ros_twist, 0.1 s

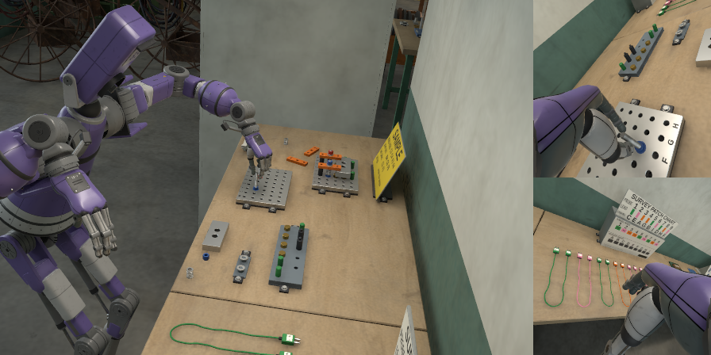R 375 -406 318, 0 0 -100, 92 -38 0, 96, tips 15 -12 123, 21 106 124, 4 106 125, -13 107 122. L 465 394 86, 1 0 -100, -88 47 -1, 8, tips 15 -30 124, 15 -63 126, 6 -43 73, -10 -40 66. Base. Camera 939 -1139 954, -24 84 -48, 95 31 7

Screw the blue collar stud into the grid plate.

right_twist: {linear: {x: 0.000, y: 0.000, z: 0.000}, angular: {x: 0.00, y: 0.00, z: 0.00}}
right_gripper: {position: 0.096}
right_thumb: {thumb_x: 0.000, thumb_y: 0.000, thumb_z: 0.000}
right_index: {index_x: 0.000, index_y: 0.000, index_z: 0.000}
right_middle: {middle_x: 0.000, middle_y: 0.000, middle_z: 0.000}
right_ring: {ring_x: 0.000, ring_y: 0.000, ring_z: 0.000}
left_twist: {linear: {x: -0.007, y: -0.001, z: -0.004}, angular: {x: 0.02, y: 0.03, z: 0.01}}
left_gripper: {position: 0.008}
left_thumb: {thumb_x: 0.000, thumb_y: 0.000, thumb_z: 0.000}
left_index: {index_x: 0.000, index_y: 0.000, index_z: 0.000}
left_middle: {middle_x: 0.000, middle_y: 0.000, middle_z: 0.000}
left_ring: {ring_x: 0.000, ring_y: 0.000, ring_z: 0.000}
cmd_vel: {linear: {x: 0.000, y: 0.000}, angular: {z: 0.00}}
